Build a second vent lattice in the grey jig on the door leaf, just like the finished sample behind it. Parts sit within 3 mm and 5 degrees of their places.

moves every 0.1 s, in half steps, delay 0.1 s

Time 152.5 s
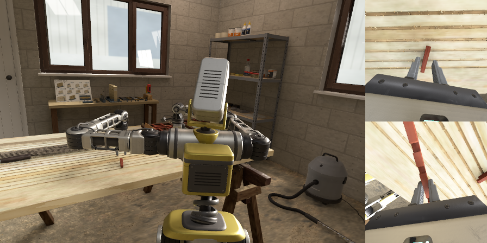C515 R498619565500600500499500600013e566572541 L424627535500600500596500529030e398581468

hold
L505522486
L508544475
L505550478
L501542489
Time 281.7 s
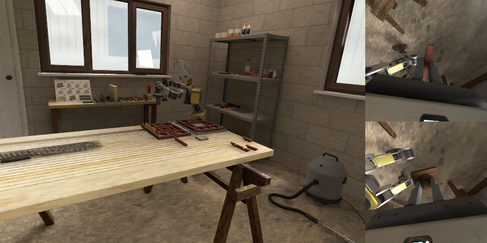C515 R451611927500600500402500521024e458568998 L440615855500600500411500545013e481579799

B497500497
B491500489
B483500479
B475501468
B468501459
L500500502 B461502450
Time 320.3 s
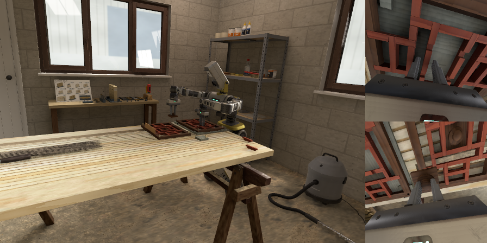C515 R486611730500600500414500449024e502570799 L551632732500600500450500587030e589580671

L539446441500524500500
L550470426500528500500
L556488416500530500500
L557496414500530500500
L557500414500530498500
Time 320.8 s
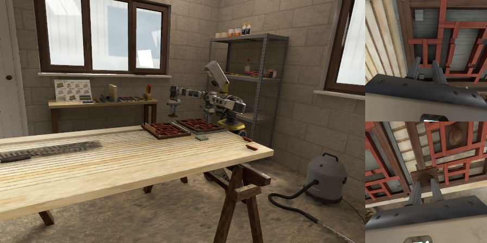C515 R486612730500600500414500449024e502570799 L563622713499600500472500596030e610576663

L555500414500530498500
L557500414500530498500
L557500414498530500500
L557500414498530500500
L557500414500532498500
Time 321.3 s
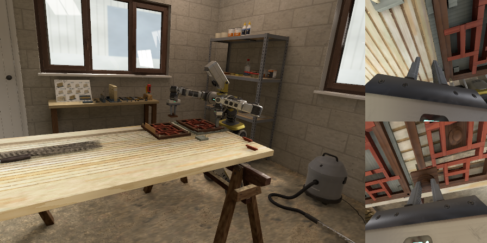C515 R486612730500600500414500449024e502570799 L579622690499600500499500600030e643579664

L557500414500532498500
L555500414500530500500
L555500414498530500500
L557500414498530500500
L557500414500530500500e539508525
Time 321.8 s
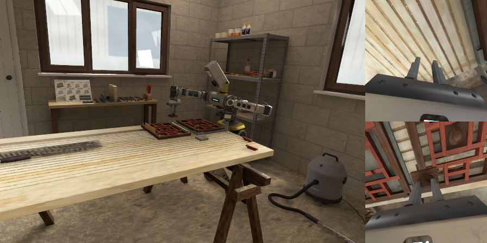C515 R486612730500600500414500449024e502570799 L594622667500600500527500596030e664580673

L557500414500532498500e530508519
L555500414498532499500e522504515
L557500414498530500500e517500512
L557502414500530500500e510500506
L557504414500530498500e504500501
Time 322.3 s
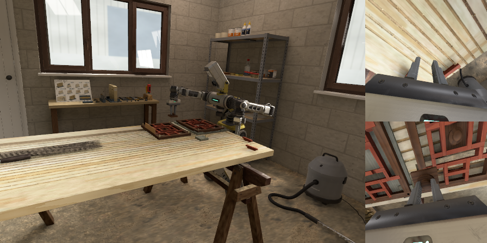C515 R486611730500600500414500449024e502570799 L610622644499600500553500585030e672581678

L556510416498532499500e499500496
L554516417498532500500e492500494
L544518429500526500500e487500491
L531516449500518498500
L518512471498512499500
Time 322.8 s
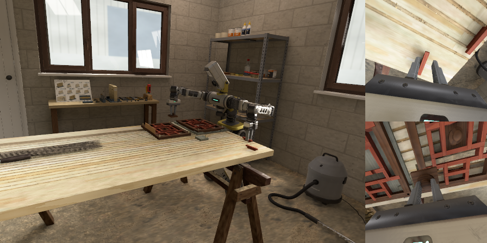C515 R486612730500600500414500449024e502570799 L624626623500600501573500569030e671581678

hold
hold
hold
hold
hold
L510522489500506500500
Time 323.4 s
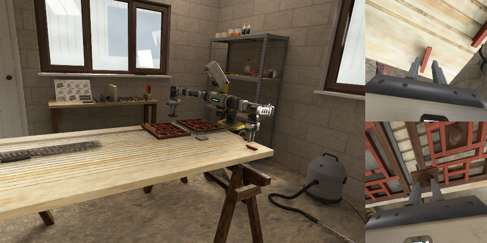C515 R486611730500600500414500449024e502570799 L626627621500600500575500566030e670581677

L519542479500512500500
L516548482500510500500
L506544492
L502534500
L500524500
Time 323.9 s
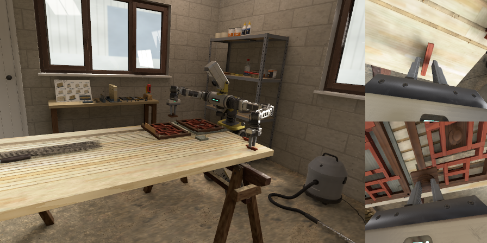C515 R486611730500600500414500449024e502570799 L629636617500600500579500561030e670581677

L500512500
hold
hold
L500500500500500500470
hold
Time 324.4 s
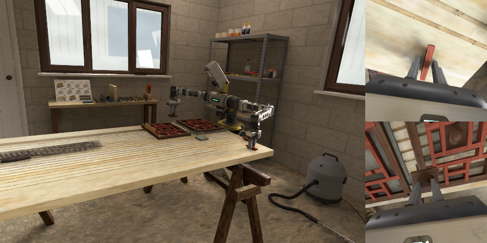C515 R486611730500600500414500449024e502570799 L629639617500600500579500561030e670581677

hold
hold
L500496500
L500476500
L497452503
L484432520500502500500
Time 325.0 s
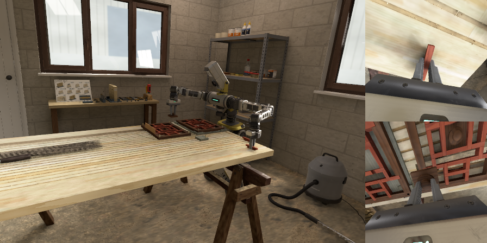C515 R486612730500600500414500449024e502570799 L629637617500600500579500561013e670581677

L471426540
L455446561
L443472576502502500500e505506503
L436490584e504506501
L435498586502502500500e500502498
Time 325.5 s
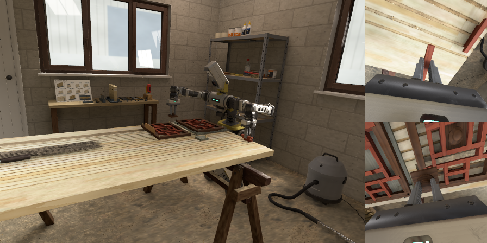C515 R486612730500600500414500449024e502571799 L619623630500600499580500560013e671581678

L435500586502502500500e494498493
L435502586502504501500e487500489
L435502588e480500484
L437502588e472500480
L440500589500502500500
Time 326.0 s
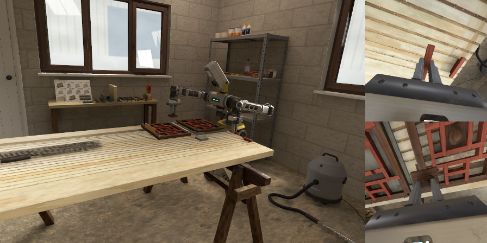C515 R486612730500600500414500449024e502570799 L602622653500600500582500558013e669581676

L442500591
L444500592502502501500
L444500592502504501500
L447500593
L449500595500502500500
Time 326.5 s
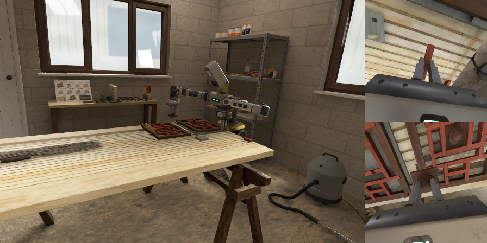C515 R486611730500600500414500449024e502570799 L586622677500600500583500556013e656580669

L454500596e413490474
L456500595502502500500e406486478
L458500597e397484484
L460500598500502502500
L461500600500504502500
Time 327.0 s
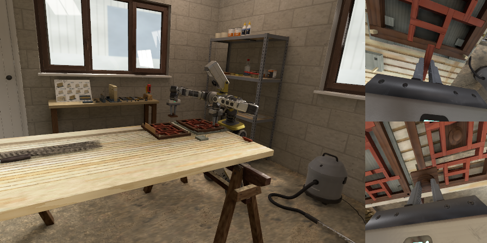C515 R486612730500600500414500449024e502570799 L573622703501600500584500555013e631578662

L460500598
L460502598502502500500
L460506598e376486541
L458512597e383486552
L459516591500502500500
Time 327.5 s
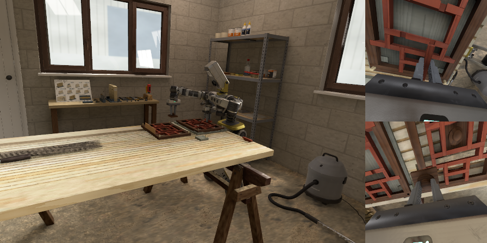C515 R486612730500600500414500449024e502570799 L562623730500600500585500553013e597574667

L467518568
L478516545502502501500
L489508521
L495502505
hold
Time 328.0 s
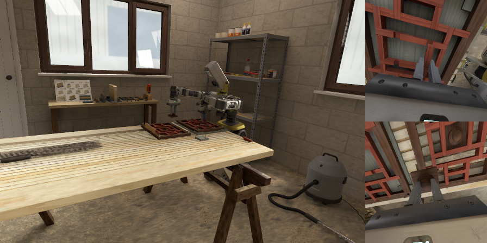C515 R486611730500600500414500449024e502570799 L555627746500600500586500551013e579575678

hold
L500500500
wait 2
L500514500498502500500
L500528500
L500530500
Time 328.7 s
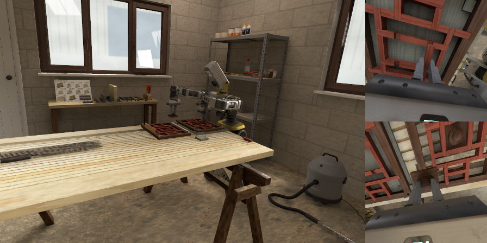C515 R486611730500600500414500449024e502570799 L555628746500600500586500551013e578575678

L500526500
L500522500
L500518500
L500516500
L500514500
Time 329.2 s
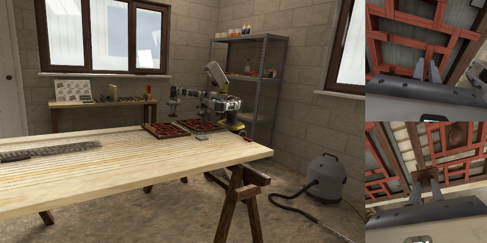C515 R486611730500600500414500449024e502570799 L554635746500600499586500551013e578579678

L500508500
hold
hold
L500502500500500498517
hold
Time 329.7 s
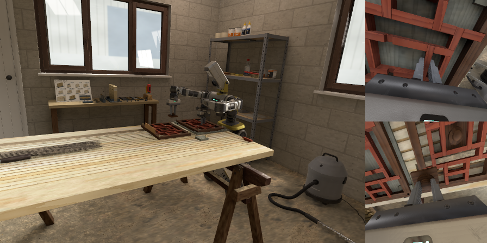C515 R486611730500600500414500449024e502570799 L555637746500600500586500551024e578580678

hold
hold
L500486500
L500464500
L506444484
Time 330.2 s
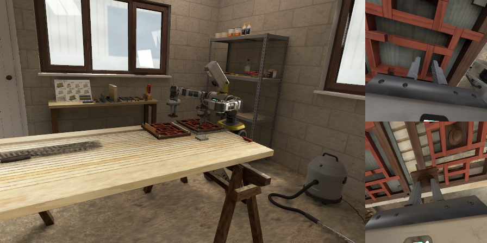C515 R486612730500600500414500449024e502570799 L555635746501600499586500551030e578580678

L518436456
L528448431
L536472413
L542490403500500500500
L544498403e625508457
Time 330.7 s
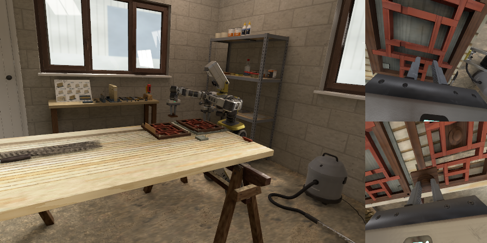C515 R486612730500600500414500449024e502570799 L561622730500600500586500551030e593574669

L547500406e630508468
L551500407e632512482
L556500410e634516494
L561500413e634512508
L566500418
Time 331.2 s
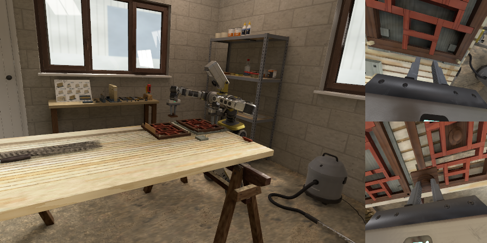C515 R486612730500600500414500449024e502570799 L576622705500600500586500551030e629578662

L572500423
L579500427
L585500434
L589500443500498500500
L593500450
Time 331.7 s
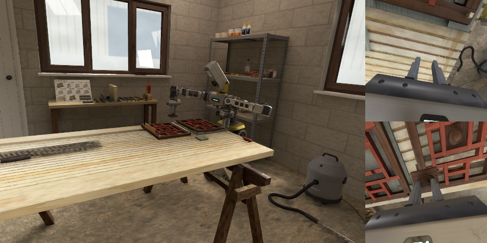C515 R486612730500600500414500449024e502570799 L599622684500600500586500551030e670581677

L596500454e587518584
L596504454e577508586
L593510450e566492585
L589514445e548492577
L574518451e527502551
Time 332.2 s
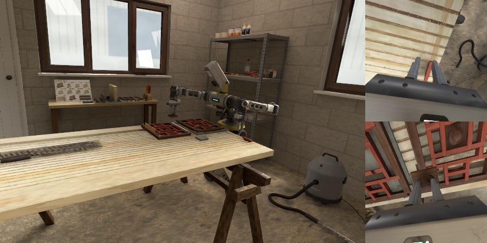C515 R486612730500600500414500449024e502570799 L622624672500600500586500552030e687582696

L550518461
L527512475
hold
hold
hold
